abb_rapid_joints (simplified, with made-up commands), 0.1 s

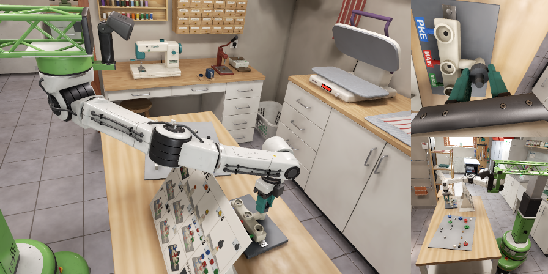R joints 54 89 -106 50 -81 77 -119, 903 -277 73, 0 0 -100, 91 42 0, 35. Torso joints 462. Base. Camera 466 -865 769, 28 80 -53, 96 -29 7
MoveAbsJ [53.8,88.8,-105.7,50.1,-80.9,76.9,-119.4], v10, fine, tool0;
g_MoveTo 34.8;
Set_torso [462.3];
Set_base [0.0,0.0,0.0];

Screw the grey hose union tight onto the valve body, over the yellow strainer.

MoveAbsJ [53.7,88.7,-105.8,49.9,-80.8,76.9,-117.5], v10, fine, tool0;
g_MoveTo 0.6;
Set_base [0.0,-0.1,0.0];
